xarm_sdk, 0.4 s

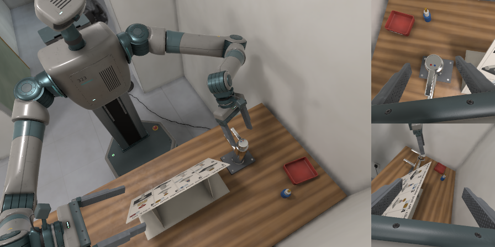R 693 -136 445, 12 88 -47, 96 2 28, 128. L 654 342 250, 49 8 -87, 17 -99 0, 94. Base. Camera 905 -41 1078, -45 25 -86, 59 81 -8
right.set_servo_cartesian([692.9, -136.1, 445.3, 149.5, -57.0, 117.5])
right.set_gripper_position(850)
left.set_servo_cartesian([653.8, 341.8, 250.4, 179.9, -29.9, 9.7])
left.set_gripper_position(627)
base.move(0.0, 0.0, 0.0)

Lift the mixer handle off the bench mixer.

right.set_servo_cartesian([693.3, -135.8, 445.2, 149.4, -57.0, 117.6])
left.set_servo_cartesian([673.5, 346.1, 199.3, 179.9, -29.8, 9.7])
left.set_gripper_position(404)
base.move(0.0, -0.1, 0.0)
